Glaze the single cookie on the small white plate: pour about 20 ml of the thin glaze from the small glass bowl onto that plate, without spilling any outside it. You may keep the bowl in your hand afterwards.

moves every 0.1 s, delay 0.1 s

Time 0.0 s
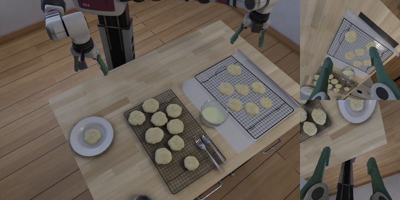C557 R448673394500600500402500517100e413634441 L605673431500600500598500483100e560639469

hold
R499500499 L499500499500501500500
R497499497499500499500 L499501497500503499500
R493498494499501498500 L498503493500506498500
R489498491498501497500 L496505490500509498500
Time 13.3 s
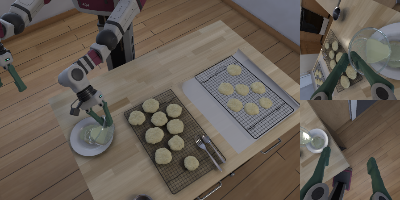C557 R378670371506591458405519526100e364655442 L466695346547573450415552494004e459667429

L509504499503500516500
L510505498504500516500
L511504498504500516500
L512503498503500517500
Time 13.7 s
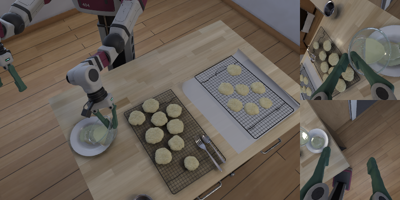C557 R378670371506591458405519526100e364655442 L470698345526585455404528497004e469669426

L513503498503500517500
L514503498503500517500
L514504498504500517500
L513505498504500517500
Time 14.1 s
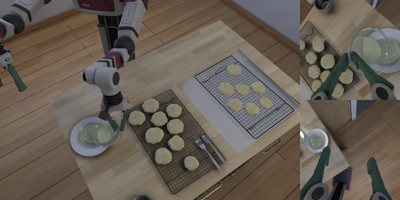C557 R378670371506591458405519526100e364655442 L475700344506591459400505498004e477670424

L510505499503499517500
L508506499503499517500
L506507499503500516500
L504507500503500514500
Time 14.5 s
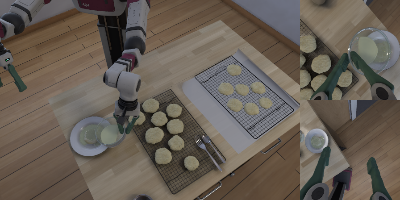C557 R378670371506591458405519526100e364655442 L480703343480592465403477497004e490669422

L501505501502500510500
L500503501501500507500
hold
hold
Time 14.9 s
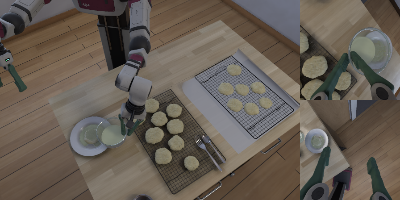C557 R378670371506591458405519526100e364655442 L480706343470590468406467496004e494668422

hold
hold
hold
L500498501500500501500
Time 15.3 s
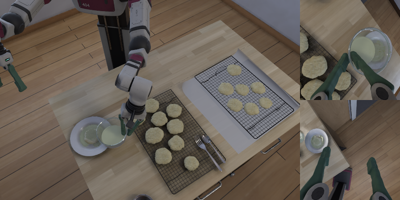C557 R378670371506591458405519526100e364655442 L480706343470590467406467496004e493668422

hold
hold
hold
hold
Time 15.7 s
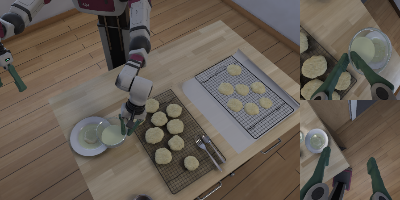C557 R378670371506591458405519526100e364655442 L480705343470590468406467496004e494668422

hold
hold
hold
hold
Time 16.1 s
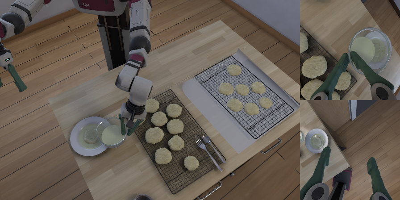C557 R378670371506591458405519526100e364655442 L480705343470590468406467496004e494668422

hold
hold
hold
hold
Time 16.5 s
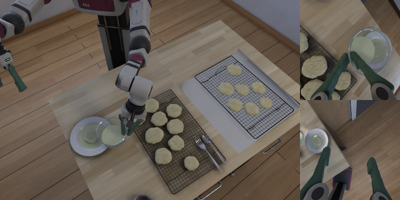C557 R378670371506591458405519526100e364655442 L480705343470590468406467496004e494668422

hold
hold
hold
hold
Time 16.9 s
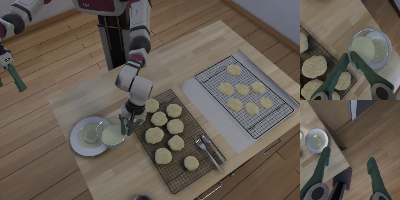C557 R378670371506591458405519526100e364655442 L480705343470590468406467496004e494668422

hold
hold
hold
hold
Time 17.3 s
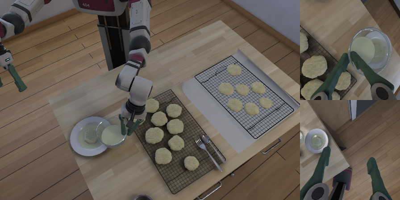C557 R378670371506591458405519526100e364655442 L480705343470590468406467496004e494668422

hold
hold
hold
hold
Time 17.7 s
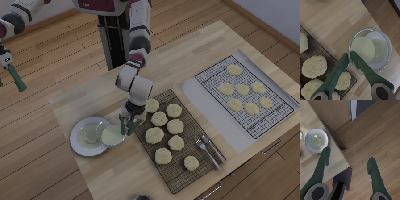C557 R378670371506591458405519526100e364655442 L480705343470590468406467496004e494668422

done
